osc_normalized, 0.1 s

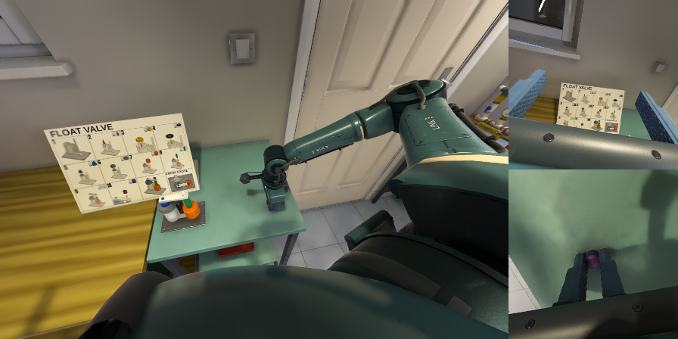R 368 -263 15, 0 0 -100, 94 -33 0, 16. L 286 355 565, 92 -39 -7, -39 -92 -1, 110. Base. Head -30 45. Camera 99 -41 537, 61 -35 -71, -50 -86 0

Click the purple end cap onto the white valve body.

[0.014, 0.036, 0.063, 0.000, 0.000, 0.000, 1.00, 0.000, 0.000, 0.000, 0.000, 0.000, 0.000, -1.00, 0.000, 0.000, 0.000, 0.000, 0.000]
